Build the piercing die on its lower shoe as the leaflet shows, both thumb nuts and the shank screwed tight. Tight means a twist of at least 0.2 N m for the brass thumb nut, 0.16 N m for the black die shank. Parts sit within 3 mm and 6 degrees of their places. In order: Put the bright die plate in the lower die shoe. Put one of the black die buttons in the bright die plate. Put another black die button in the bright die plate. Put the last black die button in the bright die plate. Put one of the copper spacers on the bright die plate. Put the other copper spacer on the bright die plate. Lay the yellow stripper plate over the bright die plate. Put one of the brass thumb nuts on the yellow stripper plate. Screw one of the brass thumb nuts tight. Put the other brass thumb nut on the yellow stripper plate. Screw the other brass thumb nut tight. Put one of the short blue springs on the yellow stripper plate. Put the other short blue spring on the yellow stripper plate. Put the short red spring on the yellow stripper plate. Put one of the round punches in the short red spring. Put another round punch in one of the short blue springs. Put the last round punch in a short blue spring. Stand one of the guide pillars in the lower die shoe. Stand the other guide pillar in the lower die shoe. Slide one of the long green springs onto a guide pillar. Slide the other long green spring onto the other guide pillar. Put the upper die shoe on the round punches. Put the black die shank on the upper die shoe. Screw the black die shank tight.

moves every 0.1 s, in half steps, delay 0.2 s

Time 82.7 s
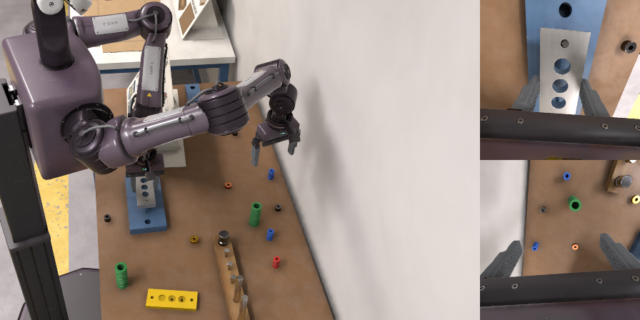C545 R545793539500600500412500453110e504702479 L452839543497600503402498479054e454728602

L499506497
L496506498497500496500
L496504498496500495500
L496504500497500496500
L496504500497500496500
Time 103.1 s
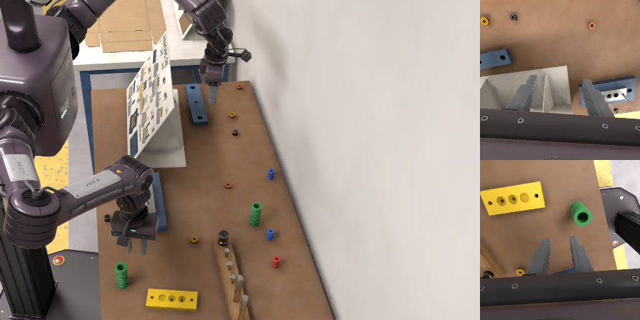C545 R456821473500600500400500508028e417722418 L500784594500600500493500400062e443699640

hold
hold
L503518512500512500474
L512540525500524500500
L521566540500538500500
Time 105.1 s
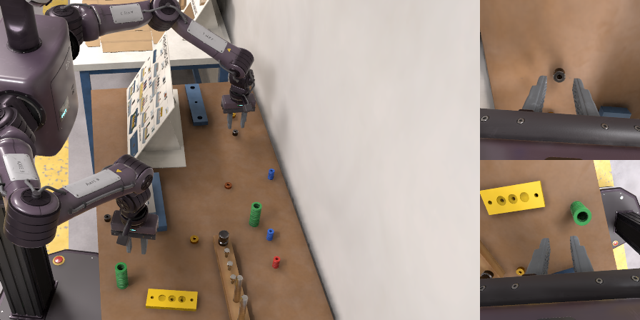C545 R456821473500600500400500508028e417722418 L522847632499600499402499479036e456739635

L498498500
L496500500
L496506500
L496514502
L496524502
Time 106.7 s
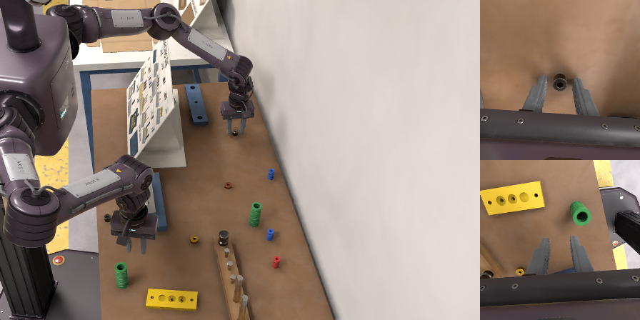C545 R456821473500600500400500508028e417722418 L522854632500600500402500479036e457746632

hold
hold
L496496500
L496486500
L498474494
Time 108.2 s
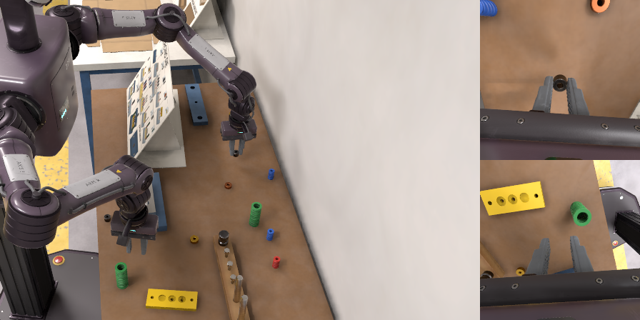C545 R456821473500600500400500508028e417722418 L522844592500600501402500479019e462740622

L434492405e510502473
L424492412e506500477
L413494423e506504479
L404494432
L397496444
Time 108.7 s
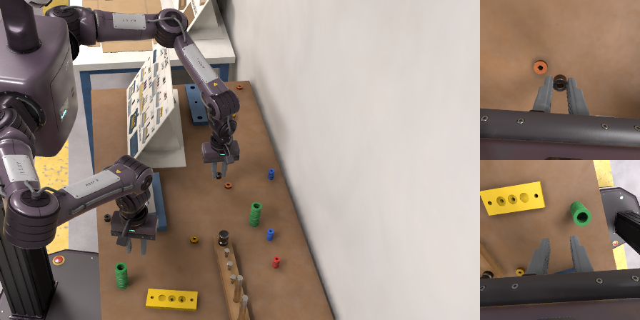C545 R456821473500600500400500508028e417722418 L504842562500600500402500479019e464741616

L394496453
L388496461
L387496469e503508484
L388496477500502500500e503506484
L396496483e506492475
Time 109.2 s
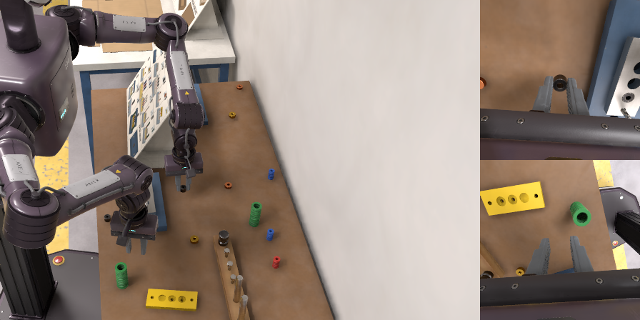C545 R456821473500600500400500508028e417722418 L478841548500600500402500479019e464744615

L417498491e506488475
L444500497500500502500
L470500499
hold
hold
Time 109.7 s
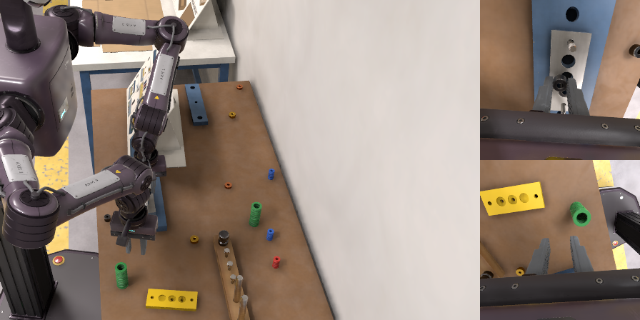C545 R455821473500600500400500508028e417722418 L453841543500600500402500480019e465743609

hold
L498498502
hold
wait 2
L500498504
hold
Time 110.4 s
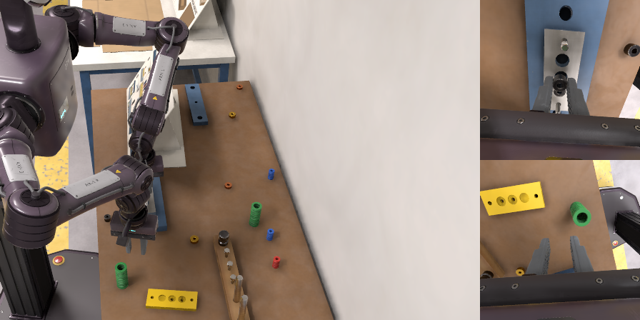C545 R455821473500600500400500508028e417722418 L452841543500600500402500480019e465743609

L498500504
hold
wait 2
L496500502
L496506500
L496510500500498500500
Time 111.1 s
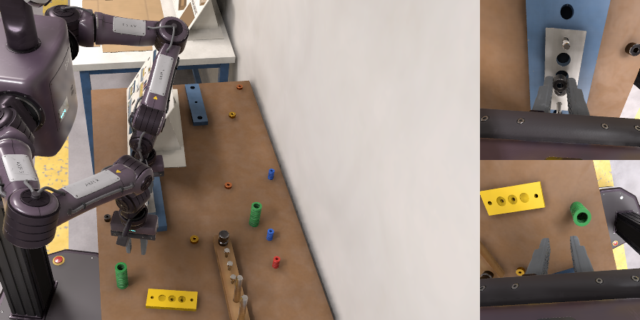C545 R456821473500600500400500508028e417722418 L453841543500600500402500480019e465743610

L494508501
L496506500
L498504502
L498504502
L498504502
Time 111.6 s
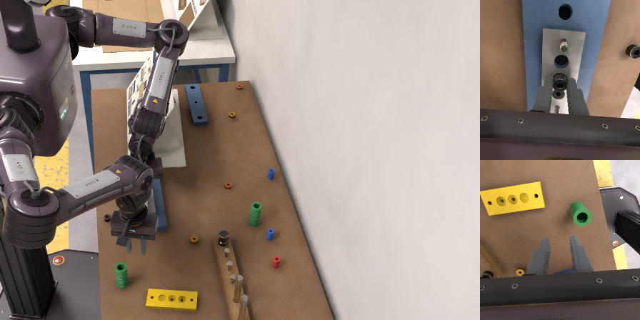C545 R456821473500600500400500508028e417722418 L452843543500600500402500479019e465745609

L498504502
L498504502
L498506502
L498506502
hold
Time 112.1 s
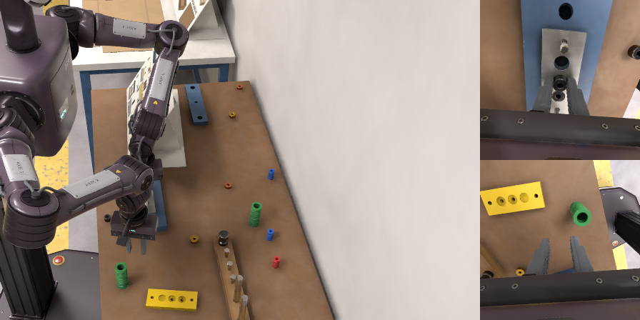C545 R456821473500600500400500508028e417722418 L452845543500600500402500479019e465746609

L498500502
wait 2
R498498502500500500508 L498500502500500500510
L498500502500500500509
hold
L498498502
hold
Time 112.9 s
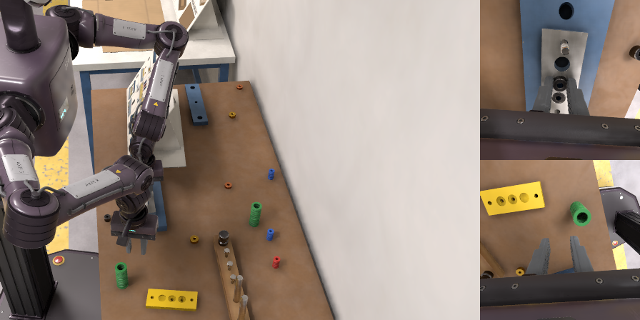C545 R456821473500600500400500508030e417722418 L452846543500600500402500479019e465746609

hold
L498492502
L498480502
L502456504e502472506
L513424509e505432508
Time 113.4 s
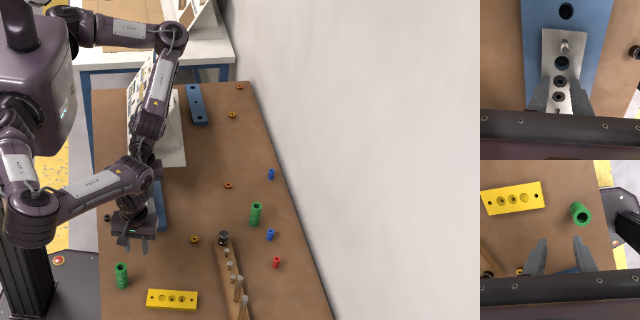C545 R456821473500600500400500508036e417722418 L452845543500600500402500479028e465746609

R491504513500498500500e506498501 L528406522500504500500e500406522
R481514532500496500500e525506512 L547402536500506500500e487400539
R469524559498492500500e546508524 L562410551500508500500e480412554
R457534582500488500500e570510542 L572422566500510500500e469416559
R446542595500484500500 L573440580500512500500e463440563
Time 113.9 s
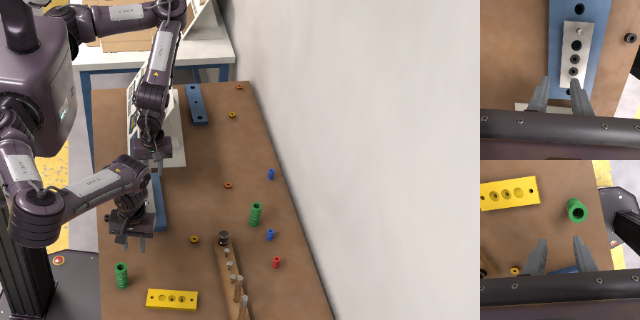C545 R453824477500600500400500505036e419722419 L461822548500600500402501482028e465727615

R442544599500484500500 L574452588500512500500e460464572
R442546601500484500500 L568464597500512500500e460482568
R442546601500484500500 L565474601500512500500e461490559
R444544599502486500500 L563488605502512500500
R444544595502486500500 L563500605502514500500
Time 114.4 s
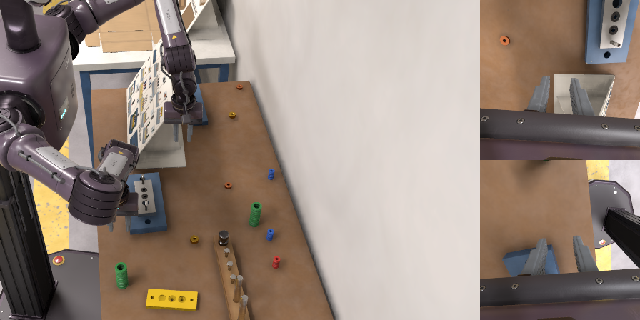C545 R438836503500600499400500490036e442729437 L481808572500600500400500494028e454713634

R453538580500486500500 L561518599500514500500
R465526559500490500500 L560538589500512498500
R477516536502494500500 L546552568502508498500
L527558536502504498500
L511544511
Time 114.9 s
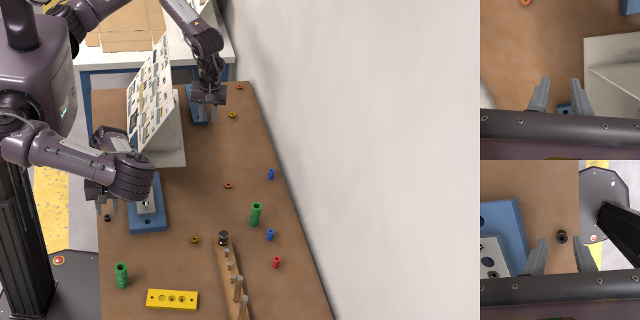C545 R426846526500600499402500479036e456743466 L498814600500600499400500505028e446715645

L500518500
hold
hold
L498498500500502500500
R498500500
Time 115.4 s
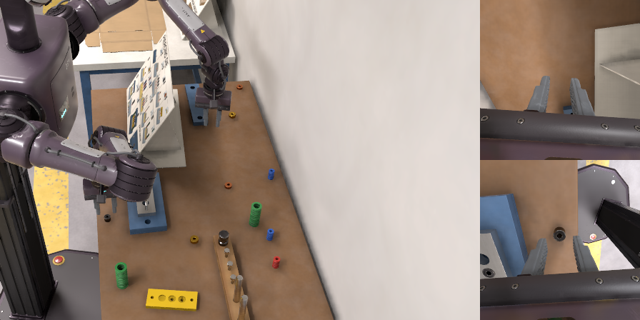C545 R425847526500600500402500478036e456745467 L500821603500600500400500507028e447720645

hold
R498504496
R498512496
R500520496 L496498498
R500528496
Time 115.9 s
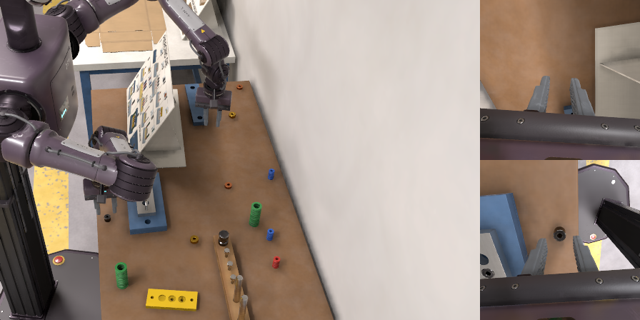C545 R425848526500600500402500478036e456745468 L501821603500600500400500507028e447720645

R500528498e499510506
R498518498e499506506
R498510498500500498500
hold
hold
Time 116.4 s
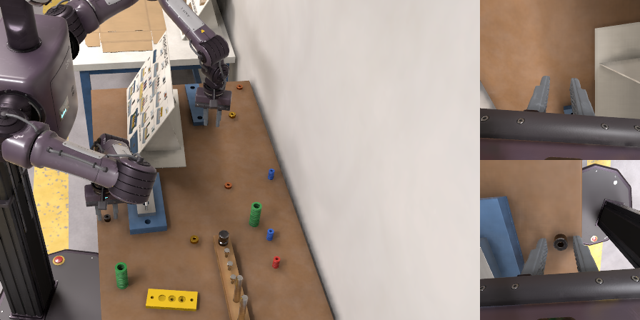C545 R426854526500600500402500478036e456749468 L500821604500600500400500507028e447720645

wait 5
R498500496500500500464
hold
R498498498
hold
hold
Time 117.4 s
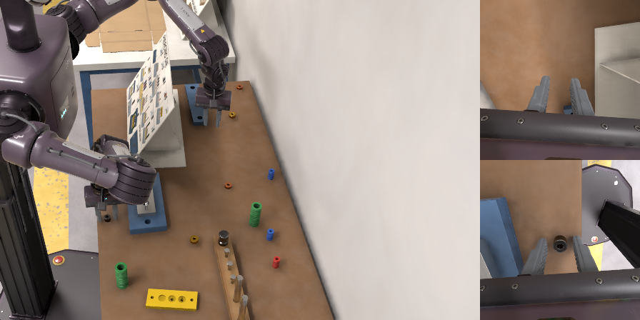C545 R426854525500600500402500478034e456749468 L500821603500600500400500507028e447720645

hold
R498494498
R498482498
R507468507
R520454526
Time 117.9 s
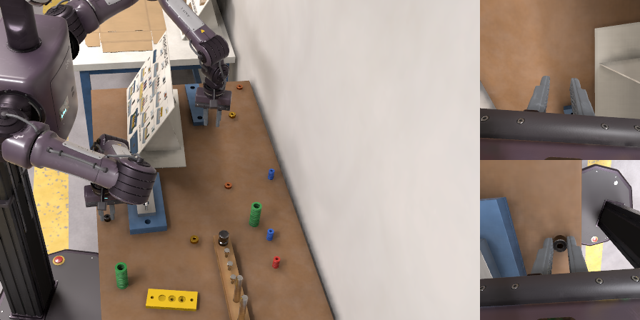C545 R426854525500600500402500478019e456748468 L500821603500600500400500507028e447720645

R542450541
R564458547
R579468537e505466516
R586478521500502500500
R577490506
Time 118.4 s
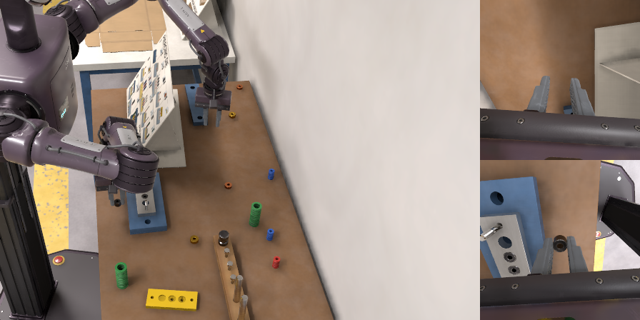C545 R435843534500600500402500478019e457741472 L500821604500600500400500507028e447720645

R556502495
R532506493
R512504497
hold
hold
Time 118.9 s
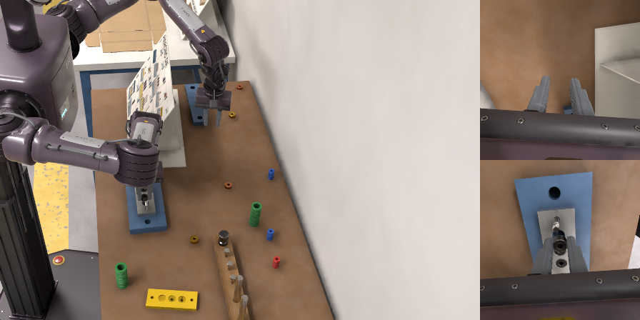C545 R453841536500600500402500479019e458737471 L500821603500600500400500507028e447719645

hold
hold
hold
R498502496
R498508496
R498510494
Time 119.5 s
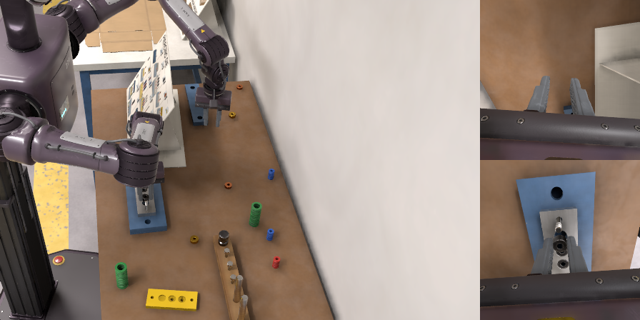C545 R454841536500600500402500479019e458737472 L500821603500600500400500507028e447719645

R496508496
R498504498
R498502498
R498502498
R498504498
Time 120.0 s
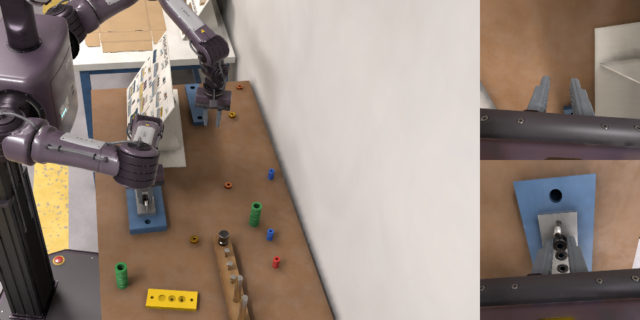C545 R453843536500600500402500479019e457739471 L500821603500600500400500507028e447719645

R498504500
R498504498
R498506498
R498506498
hold
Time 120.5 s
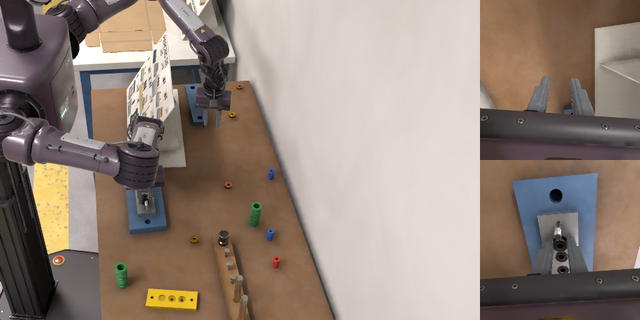C545 R453845536500600500402500479019e457740472 L500821604500600500400500507028e447719645

hold
R498498498500500500523
hold
hold
hold
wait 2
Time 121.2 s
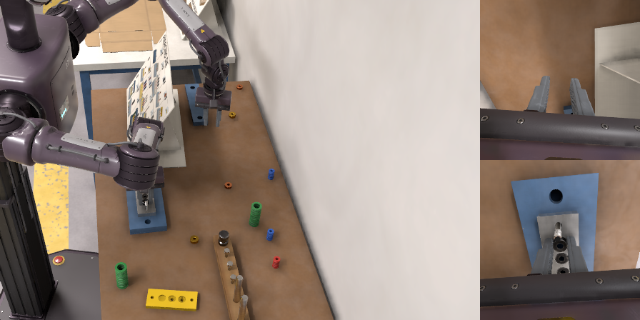C545 R453846536500600500402500479020e457740472 L500821603500600500400500507028e447719645

hold
R498490498
R498478498
R498460498
R498446498e501464490
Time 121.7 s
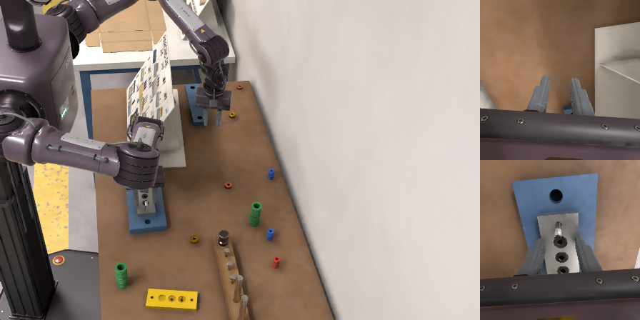C545 R454844536500600499402500479042e457740472 L500821604500600500400500507028e447719645

R498448498e499464492
R498458498
R498476498
hold
R498498498
